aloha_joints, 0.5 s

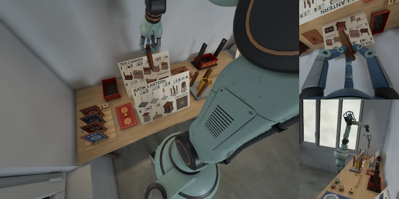R joints 12 -3 101 2 60 -46, 454 -87 1253, 30 -5 -95, 80 56 22, 19, tips 0 -15 146, 18 9 151, -16 8 151. Torso joints 311. Base. Head -32 57. Camera 28 173 1550, 46 -29 -84, -53 -85 0
[0.205, -0.047, 1.755, 0.037, 1.041, -0.801, 0.13, 0.000, -0.015, 0.146, 0.018, 0.009, 0.151, -0.016, 0.008, 0.151, 0.311, 0.000, 0.000, 0.000, -0.559, 1.000]

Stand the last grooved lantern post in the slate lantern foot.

[0.557, -0.066, 1.673, 0.058, 1.159, -0.864, 0.03, 0.000, -0.010, 0.144, 0.006, 0.005, 0.148, -0.004, 0.003, 0.146, 0.311, 0.000, 0.000, 0.000, -0.557, 0.999]
